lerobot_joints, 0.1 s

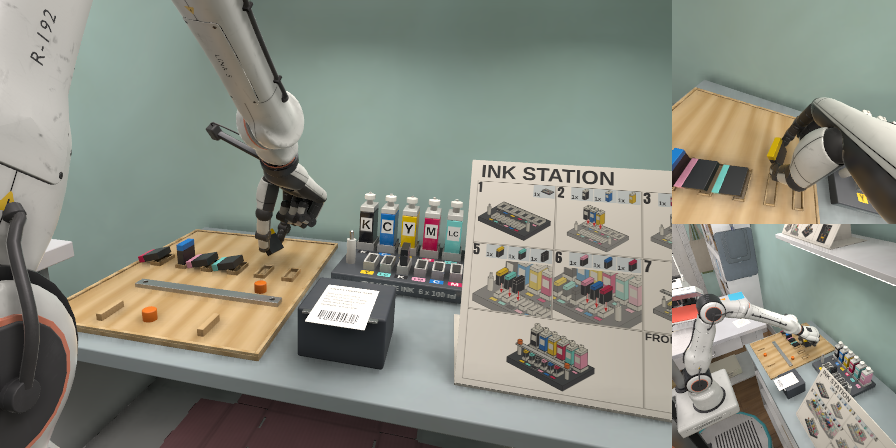R joints -2 21 106 13 16 -1, 723 73 65, 5 25 -97, 98 -19 0, 23, tips 21 36 176, 21 96 178, 9 64 89, -14 60 79, -31 59 72. Torso joints 472. Base. Camera -72 -251 347, 93 23 -28, 24 -97 2
{"j1.pos": -1.5, "j2.pos": 20.9, "j3.pos": 106.2, "j4.pos": 12.6, "j5.pos": 16.1, "j6.pos": -1.5, "grip.pos": 17, "thumb_x.pos": 21.2, "thumb_y.pos": 36.1, "thumb_z.pos": 176.4, "index_x.pos": 21.5, "index_y.pos": 96.0, "index_z.pos": 178.1, "middle_x.pos": 9.0, "middle_y.pos": 64.4, "middle_z.pos": 88.8, "ring_x.pos": -14.1, "ring_y.pos": 60.2, "ring_z.pos": 79.5, "little_x.pos": -31.2, "little_y.pos": 59.5, "little_z.pos": 72.4, "t1.pos": 471.7, "forward.pos": 0.0, "left.pos": 0.0, "turn_left.pos": 0.0}

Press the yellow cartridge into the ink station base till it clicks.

{"j1.pos": 0.2, "j2.pos": 21.5, "j3.pos": 107.2, "j4.pos": 35.0, "j5.pos": 15.2, "j6.pos": -20.5, "grip.pos": 6, "thumb_x.pos": 22.1, "thumb_y.pos": 47.7, "thumb_z.pos": 173.9, "index_x.pos": 22.6, "index_y.pos": 82.9, "index_z.pos": 175.0, "middle_x.pos": 9.0, "middle_y.pos": 63.9, "middle_z.pos": 89.1, "ring_x.pos": -14.4, "ring_y.pos": 59.7, "ring_z.pos": 79.7, "little_x.pos": -30.7, "little_y.pos": 59.5, "little_z.pos": 72.5, "t1.pos": 471.7, "forward.pos": -0.1, "left.pos": 0.0, "turn_left.pos": 0.0}
